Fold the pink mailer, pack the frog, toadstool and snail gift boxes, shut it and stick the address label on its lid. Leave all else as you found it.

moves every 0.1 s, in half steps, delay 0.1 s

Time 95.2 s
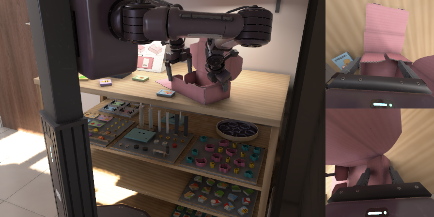C525 R561618565528577557554536424055e555539455 L519618598513599510580483558110e450521624

R505510488
R509510482496500500500
R511508479 L500504500
R513508477496502500500
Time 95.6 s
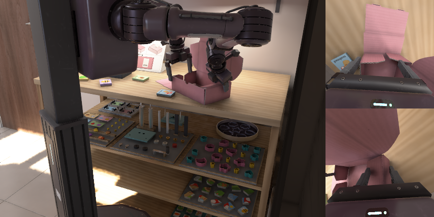C525 R562618564527578557554537424055e555539453 L519618599514598510580482557110e450521624

R513508479
R511506481498500502500
R509496486504500504500
R504482492508500506500
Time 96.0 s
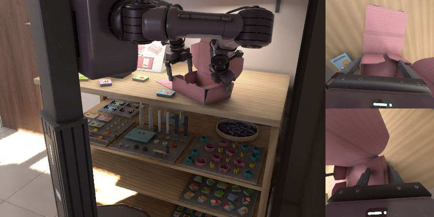C525 R564618560525577558553540425054e554539448 L520618599514598510580482557110e450521624

R500470496512500509500
R496468500514502509500 L496504498
R492482510508502506500
R485494519502500502500
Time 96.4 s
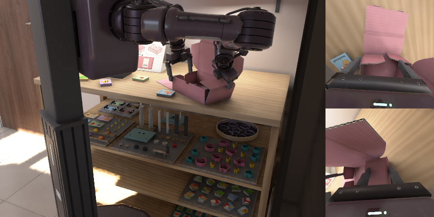C525 R564612560521574564549549428054e552539443 L520618599514598511580482557110e450521624

R483498523
R483500521
R489508513496500498500e509498526
R494518506494500496500e507496526
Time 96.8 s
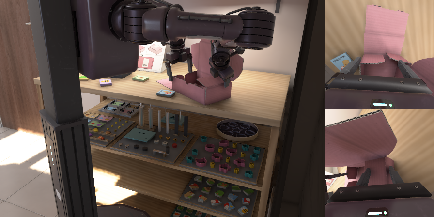C525 R561613564521574563550547428054e554538448 L519618599514598511580482557110e450521624

R496526504490498494500
R496530504486498491500
R496530502485500489500
R498530498485500489500
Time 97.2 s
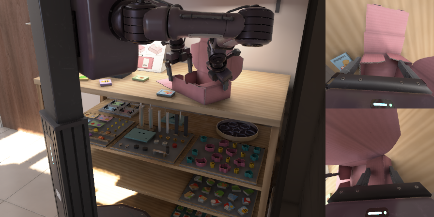C525 R561619565526578556553537424054e555538455 L519618599514598510580482557110e450521624

R500524494483500487500
R504518492479500485500
R504512492481500487500
R504508494485500489500
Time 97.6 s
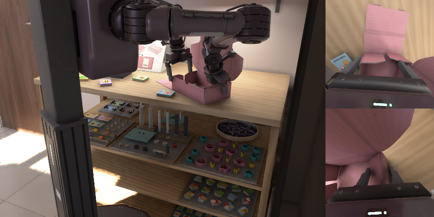C525 R562623564534583545556521420054e556538464 L519618599514598510580482557110e450521624

R502506494490500494500
hold
hold
R498500500
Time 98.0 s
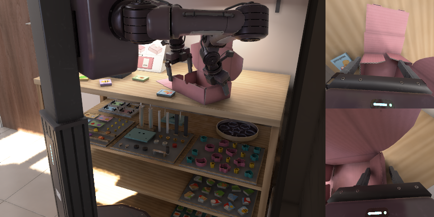C525 R562624563536583542557516419054e556537466 L519618599514598510580482557110e450521624

hold
hold
R502504494490502492500
R507510488481504485500
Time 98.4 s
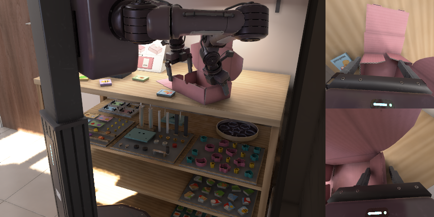C525 R562624563538584539557513419054e556537468 L519618599514598511580482557110e450521624

R507508488481502487500
R504506490485502489500
R502502492
R500500496496500498500
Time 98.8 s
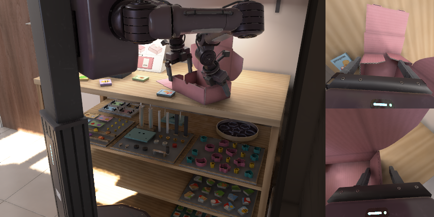C525 R563625561545584530556499417054e556537475 L519618599514598510580482557110e450521624

hold
R500500498500500500460
R500500498500500500460
R500500498500500500460
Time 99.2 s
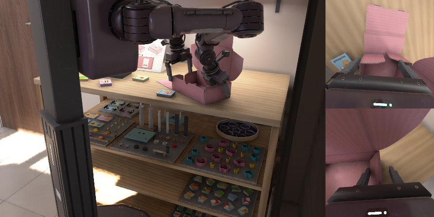C525 R564626561545584529556499417054e556537476 L519618599514598510580482557110e450521624

hold
hold
R500498498500500500460
R498498498
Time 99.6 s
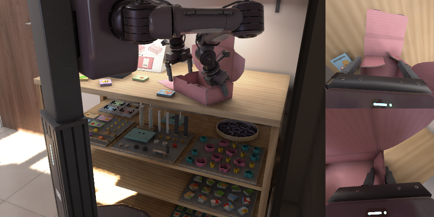C525 R564626560545584529556499417016e556537475 L519619599514598510580482557110e450521624

hold
hold
hold
hold
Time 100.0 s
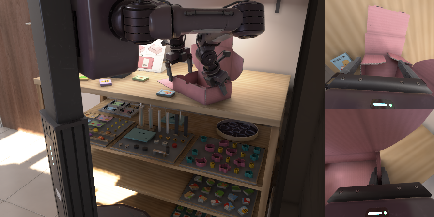C525 R564626560545584529556499417008e556537475 L519619599514598510580483557110e450521624

hold
hold
R496504502498500498507
R496512502
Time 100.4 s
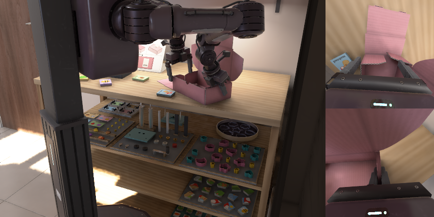C525 R564626560545584529556499417008e556537475 L519619599514598510580483557110e450521624

R498516500
R498522498
R498526498498500500507
R498528498
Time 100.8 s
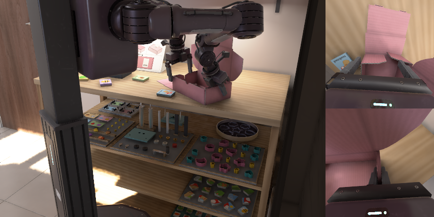C525 R564626561546584530555499417009e556537476 L519619599514598510580483557110e450521624

R498530498
R498530498e499506512
R498530500
hold
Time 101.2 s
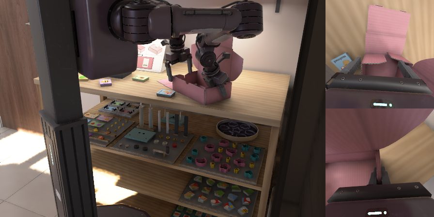C525 R564627560544585529555499417009e556537476 L519619599514598510580483557110e450521624

R500526500500498496507
hold
hold
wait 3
L498482498
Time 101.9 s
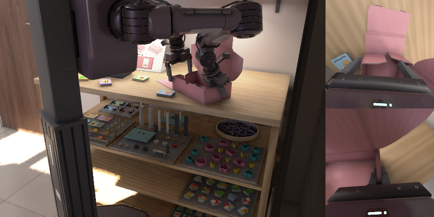C525 R564628560544585528555499417009e556537477 L519619599514598510580483557110e450521624

L494462498498500502460
L496450506500506502460
L495452516500514502460
L495470526500524502500
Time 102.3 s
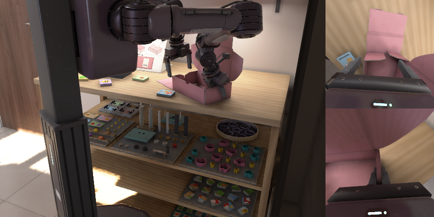C525 R564628560544585528555499417009e556537477 L518610599513599510583484554109e447517624

L492494532500532504460
L492504536500534504460
L492504538500534504460e482492505
L490504538502536504460
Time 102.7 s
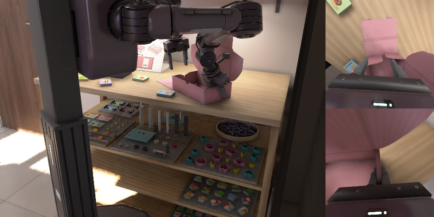C525 R564628560544585528555499417009e556537477 L516609606513599506594486533053e442516626

L490504536502536504460
L492506536500534504469
L492506536500534504500
L492508536502534504500
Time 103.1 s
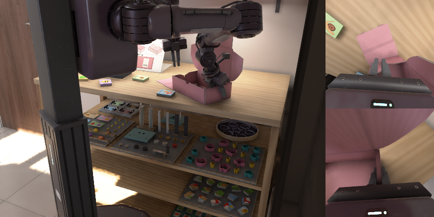C525 R564628560544585528555499417009e556537477 L514610614511599503599489506000e439515627

L492512534502536504500
L492514534500536504500
L492516534500534504500
L494516534502534504500
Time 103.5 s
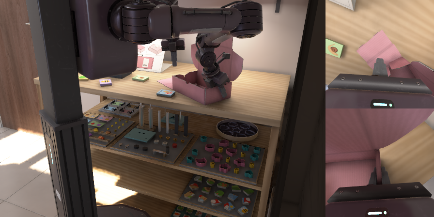C525 R564628560544585528555499417009e556537477 L513612622508600501597492478000e438516627

L492518534502536504500e504512502
L492520536500536504500e504518504
L492520536500534504500e504520504
L492518534502534504500e508520502
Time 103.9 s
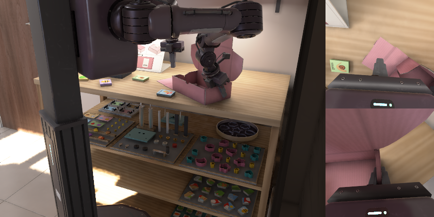C525 R564628560544585528555499417009e556537477 L511617630505600500588495453000e439519628

L492518532502534504500e510516500
L494518534500536504500e514514499
L494520534500536504500e510518500
L494520532502534504500e512516499
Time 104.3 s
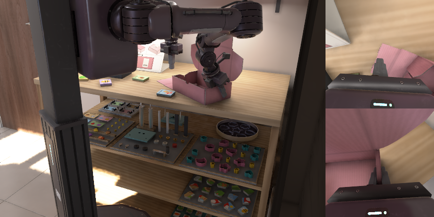C525 R564628560544585528555499417009e556537477 L509621638502600499572498431000e441522628

L495516530502530504500e512516499
L497510522500522502500e506514500
L497508512500514500500e506512500
L498504506
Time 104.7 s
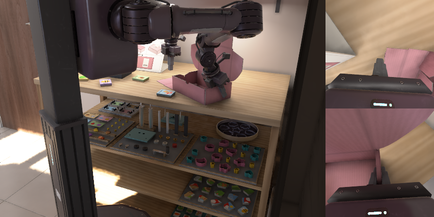C525 R564628560544585528556499417009e556537477 L508624643500600499557500418000e442525628

L500500502
hold
hold
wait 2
L504502500
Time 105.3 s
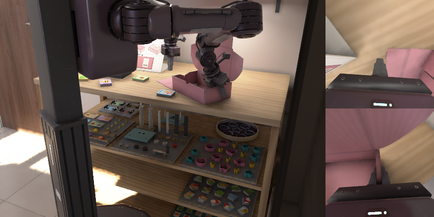C525 R564628560544585528556499417009e556537477 L508624644500600500555500417000e442525628

hold
hold
hold
R500522500 L500498492507500486500
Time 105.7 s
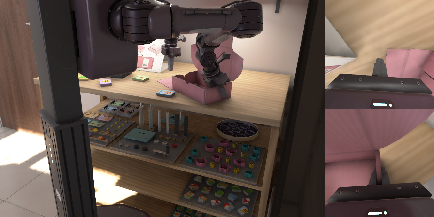C525 R564628560544585528556499417009e556537477 L509624644500600500555500417000e442526628

L503496484515502473500
L509494472518500469500
L522496459516500467500
L533498446516500467500
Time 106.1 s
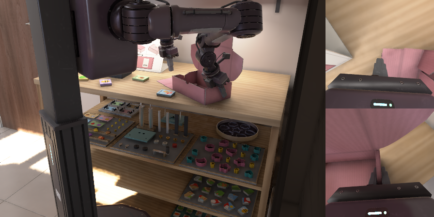C525 R564628560544585528556499417009e556537476 L511623638523597511555497416000e428526632

L535498436516498469500
L542496426514498469500
L546496420513498471500e524508497
L544500424509498482500
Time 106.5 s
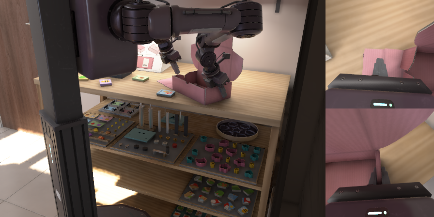C525 R564628560544585528556499417009e556537476 L520623622544587523555494417000e428529633

L543502432504500492500
L537502444
L526502459
L515500477
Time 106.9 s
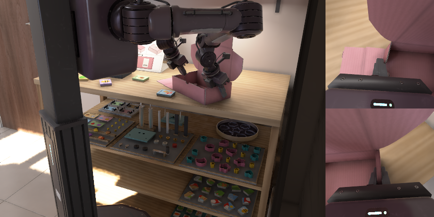C525 R564628560544585528556499417009e556537477 L528623609547585524555493417000e439530630

L504500494
L487500519
L472500545
L459502566498500506500e443490513
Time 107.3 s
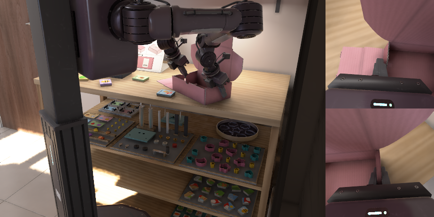C525 R564628560544585528556499417009e556537477 L526623613547585524555493417000e435530631

L452504580495500514500
L454506582491502522500
L456508580487502529500
L463508570484502533500
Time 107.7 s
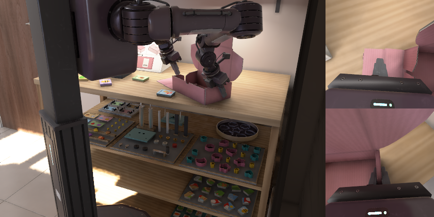C525 R564628560544585528556499417009e556537476 L515624631533593518555497416000e427528633

L469508561484500533500
L474512549484500533500
L478518537484500531500
L485524523487500525500
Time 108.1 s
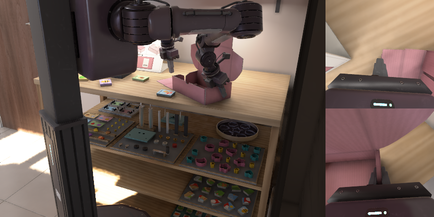C525 R564628560544585528556499417009e556537476 L509627642509599506555500416000e435527631

L491528514489500519500
L498526506494500510500
L500524498498500504500
L504514490e518500493
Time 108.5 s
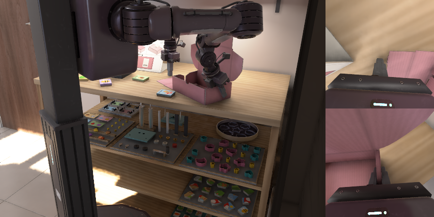C525 R564628560544585528556499417009e556537476 L508633644500600500555500416000e443531629

L509504484e518500493
L513502479e514502495
L513502483
L509502488
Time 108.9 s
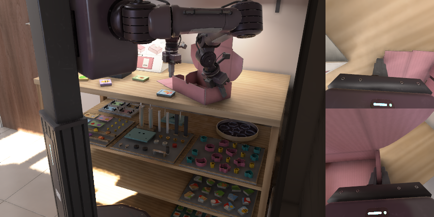C525 R564628561544585528556499417009e556537477 L510633641500600501555501417000e445530628

L508502490498500500500
hold
hold
L508496490494502496500
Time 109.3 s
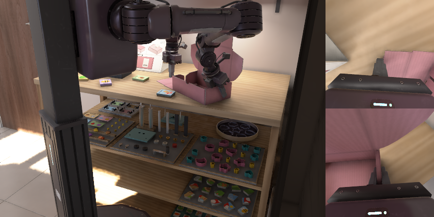C525 R564628561544585528556499417009e556537476 L510633641499600501556501417000e445530628

L508488490490502494500
L509482488483500487500
L511480487475500481500
L511480485475500477500
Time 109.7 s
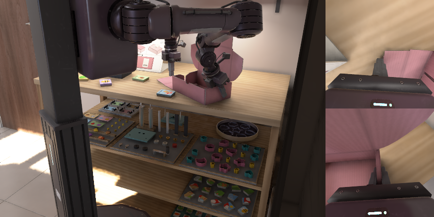C525 R564628561544585528556499417009e556537476 L510630641507599490555488418000e439530630

L513478481477500471500
L517474475482498467500
L522472469488496465500
L526476463492494464500
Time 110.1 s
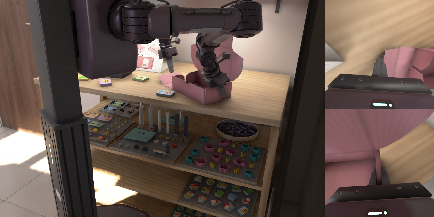C525 R564628560544585528556499417009e556537476 L511625639529593479553466422000e424532634

L530486457496492464500
L528504461497490470500
L524516467499488474500
R500522498 L519524471503488476500
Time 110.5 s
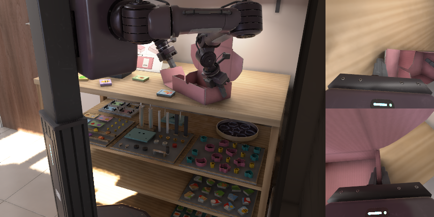C525 R564628560544585528556499417009e556537476 L517624631552583481549453426000e412537634

L516528469505490480540
L516520463505492484540
L520504453503494486540
L523488447503494486540
